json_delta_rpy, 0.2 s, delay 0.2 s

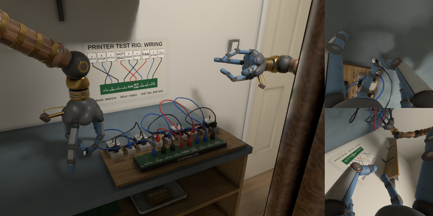R 583 -325 254, 33 94 0, 0 0 100, 24, tips 0 -21 179, 146 0 157, 0 22 178, -146 0 157. L 543 292 33, 1 0 -100, 53 85 0, 6, tips 0 12 179, 118 0 176, 0 -13 178, -118 0 175. Base. Camera -176 386 451, 82 -44 -37, -47 -88 1

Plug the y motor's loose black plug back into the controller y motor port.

{"left": {"position": {"x": 23.0, "y": -10.4, "z": 52.8}, "rotation": {"roll": 0.1, "pitch": -0.2, "yaw": 15.7}, "grip": 0.00}}
